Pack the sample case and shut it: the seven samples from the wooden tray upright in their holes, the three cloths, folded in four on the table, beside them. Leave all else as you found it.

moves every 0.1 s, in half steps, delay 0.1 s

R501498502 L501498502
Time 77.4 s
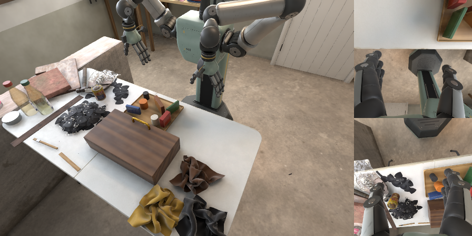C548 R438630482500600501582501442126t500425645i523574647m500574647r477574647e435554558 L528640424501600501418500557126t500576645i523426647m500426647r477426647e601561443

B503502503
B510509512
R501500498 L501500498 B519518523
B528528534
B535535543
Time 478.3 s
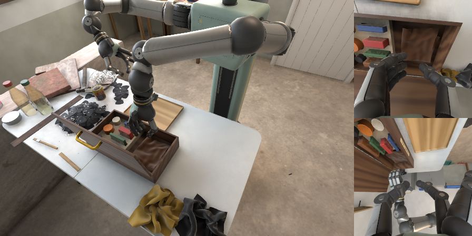C548 R437616427552567447567507574013t500484645i523603629m500514647r477603629e423581537 L463644363489599490587505451026t500523645i523479647m500479647r477479647e544557373

L520478496
L511488497
hold
hold
hold
L520498489499500502500t500502500i500498500m500498500r500498500
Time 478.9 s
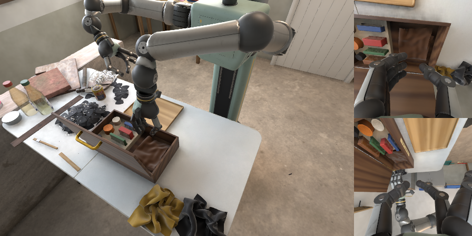C548 R437616427552567447567507574013t500484645i523603629m500514647r477603629e423581537 L466641362489599490587505451026t500523645i523479647m500479647r477479647e548554372

L539498476497500503500t500505500i500494500m500495500r500495500e535492479
L558496459494500505500t500509500i500491500m500492500r500491500
L571494452493500504500t500511500i500489500m500489500r500489500
L576496448493500502500t500511500i500490500m500490500r500490500
L576498448493500502500m500493500
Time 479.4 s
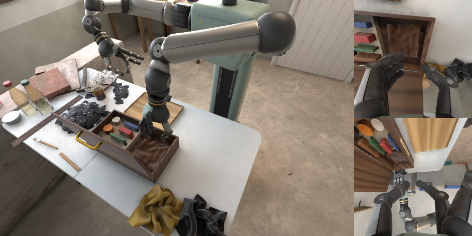C548 R437616426552567447567507574013t500484645i523603629m500514647r477603629e423581537 L477640354487598487587505451041t500530645i523471647m500471647r477471647e560552365

L574502447493500504500e571496473
L573504447493500504500
L573508447493500504500
L573510445493500504500
L574514443493500502500
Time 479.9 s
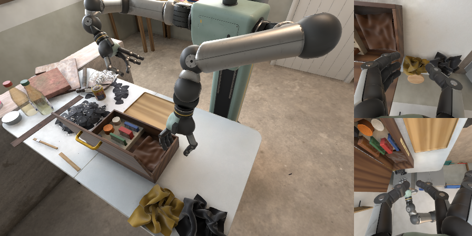C548 R437616427552567447567507574013t500484645i523603629m500514647r477603629e424581537 L496641340483597480586504450054t500537645i523465647m500465647r477465647e581552357

L571516444493500502500e567514487
L569520446493500504500e564516490
L567526445493500504500e562522489
L559536445493500504500e552532488
L549546448493500504500e544550484
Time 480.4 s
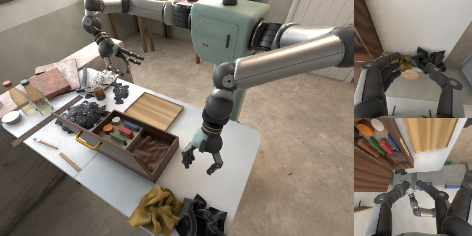C548 R437616427552567447567507574013t500484645i523603629m500514647r477603629e423581537 L515647324481595474586504450055t500537645i523465647m500465647r477465647e600557354

L535544460493500502500e529548486
L521538473
L508520488498500501500
L504504499498498501500
hold
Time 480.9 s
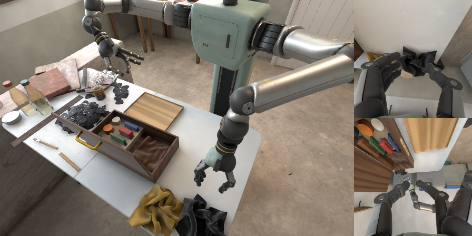C548 R437616426552567447567507574013t500484645i523603629m500514647r477603629e423581537 L523657315479593470586503449055t500537645i523465647m500465647r477465647e608566351

hold
L500498500
hold
L499502498502500499500t500497500i500504500m500504500r500504500
L498506493505500497500t500493500i500507500m500507500r500507500
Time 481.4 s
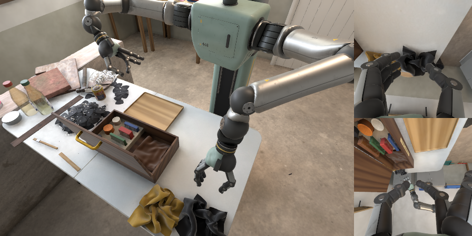C548 R437616426552567447567507574013t500484645i523603629m500514647r477603629e423581537 L523657315479593469586503450055t500537645i523465647m500465647r477465647e608566351

L493512488507498496500t500490500i500510500m500510500r500510500
L491520483510498495500t500488500i500511500m500511500r500511500
L489522480512498493500i500507500m500507500r500507500
L490524478513496491500t500496499i500502499m500502499r500502499
L489524480513496491500t500499500i500501500m500501500r500501500
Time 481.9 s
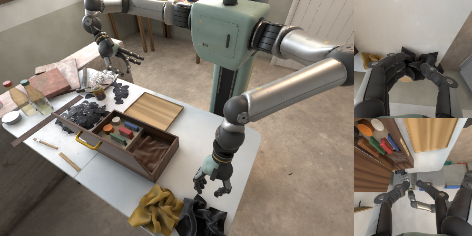C548 R437616426552567447567507574013t500484645i523603629m500514647r477603629e423581537 L521661311483596477587503451032t500526645i523476647m500476647r477476647e600567350

L491528483513496491500t500497500i500504500m500504500r500504500
L494528486511498493500t500498500i500501500m500501500r500501500
L495530488508498494500t500494498i500503499m500503499r500503499
L497532491506498495500t500498500i500502500m500502500r500502500
L498532493i500501500m500501500r500501500e480534496
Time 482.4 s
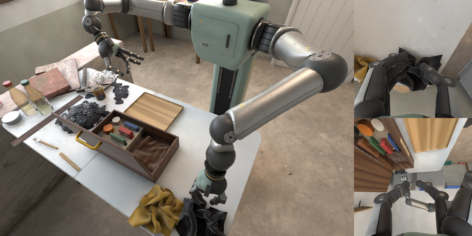C548 R437616426552567447567507574013t500484645i523603629m500514647r477603629e424581537 L519669306491599487589502454026t500523644i523479646m500479646r477479646e587572349

L499528496t500496499i500502500m500502500r500502500
L502522499t500501500i500499500m500499500r500499500
L502512501t500497500i500502500m500502500r500502500
Lt500494498i500504499m500504499r500504499
L502500501t500491498i500505499m500505499r500505499
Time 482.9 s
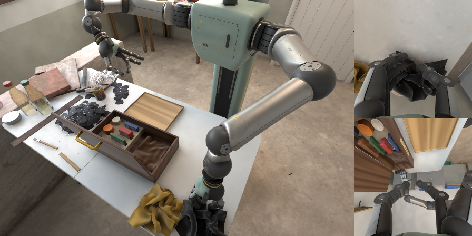C548 R437616426552567447567507574013t500484645i523603629m500514647r477603629e424581537 L519676305493599488589501455022t500520644i523480646m500480646r477480646e585577349

Li500504499m500504499r500504499
L502500501502500501500t500497500i500502500r500502500
Lt500501500m500501500
L501498502t500502502
Lm500500501
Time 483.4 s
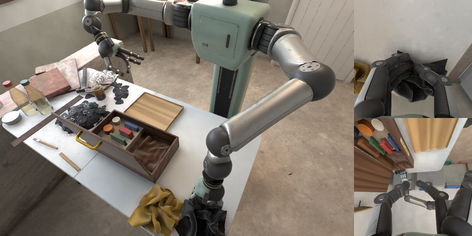C548 R437616426552567447567507574013t500484645i523603629m500514647r477603629e424581537 L518677305492599489589502455011t500514643i523485646m500485645r477485646e584577349

Lt500498500i500502500m500502500r500502500
L502496501t500493497i500504499m500504499r500504499
Li500505499m500505499r500505499
L502496501t500494498
Lm500503500
Lt500497500i500502500m500502500r500502500
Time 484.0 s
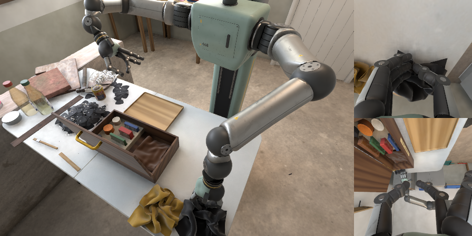C548 R437616426552567447567507574013t500484645i523603629m500514647r477603629e423581537 L518676305492599489589502455001t500508641i523490645m500490645r477490645e585577349

Li500502500m500502500r500502500
Lt500498500i500502500m500502500r500502500
Lt500498499i500502500m500503499r500502500
Lt500497499i500502500r500502500
Lm500504499r500502500
hold
Lt500497499i500501500
Li500501500r500501500
Lt500497499r500501500
Li500501500m500505498
Li500501500r500501500
Lr500501500
L501498502t500497500i500501500
Lr500501500
L499498502t500497499i500501500m500505499
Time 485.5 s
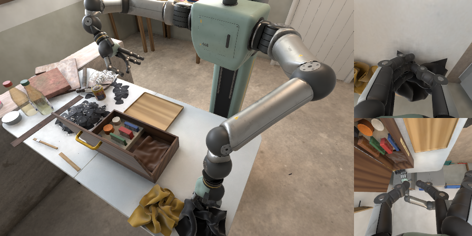C548 R437616426552567447567507574013t500484645i523603629m500514647r477603629e424581537 L518676305492599489589502455000t500504642i523495645m500491646r477495645e585577349

Li500501500r500501500
Lt500497499i500502500r500502500
Lm500507498
L504494501t500496499
L503486503
L503476503t500495498m500507497
